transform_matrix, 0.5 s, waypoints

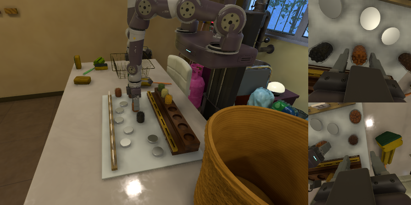R 383 -171 173, 0 0 -100, 0 -100 0, 59. L 402 6 50, 0 0 -100, 0 -100 0, 59. Base. Camera 512 809 582, -22 -81 -54, -97 24 3
right matrix: 1.000 0.002 -0.003 0.383 0.002 -1.000 0.000 -0.171 -0.003 0.000 -1.000 0.173; gripper: 0.059
left matrix: 1.000 0.001 -0.001 0.402 0.001 -1.000 0.003 0.006 -0.001 -0.003 -1.000 0.050; gripper: 0.059
base: 0.000 0.000 0.000

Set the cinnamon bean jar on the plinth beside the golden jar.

right matrix: 1.000 0.002 -0.003 0.383 0.002 -1.000 -0.001 -0.171 -0.003 0.001 -1.000 0.173
left matrix: 1.000 0.001 -0.001 0.402 0.001 -1.000 0.003 0.007 -0.001 -0.003 -1.000 0.048; gripper: 0.044
